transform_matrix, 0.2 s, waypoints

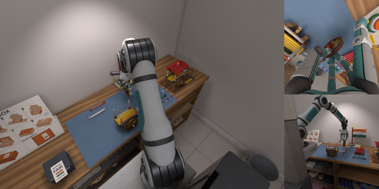R 622 -249 179, 1 0 -100, -5 -100 0, 9, tips 0 -12 146, 96 -31 143, 7 10 146, -7 11 146, -100 -32 140. Base. Camera 3 134 888, 51 -43 -74, -65 -76 0
matrix: 0.999 -0.048 0.006 0.622 -0.048 -0.999 0.003 -0.249 0.006 -0.003 -1.000 0.179; gripper: 0.009; thumb: 0.000 -0.012 0.146; index: 0.096 -0.031 0.143; middle: 0.007 0.010 0.146; ring: -0.007 0.011 0.146; little: -0.100 -0.032 0.140
base: 0.000 0.000 0.000

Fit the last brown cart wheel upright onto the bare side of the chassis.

matrix: 0.955 -0.297 0.006 0.614 -0.297 -0.955 0.001 -0.229 0.005 -0.003 -1.000 0.191; gripper: 0.000; thumb: 0.000 -0.001 0.139; index: 0.100 -0.032 0.140; middle: 0.003 0.001 0.140; ring: -0.003 0.002 0.140
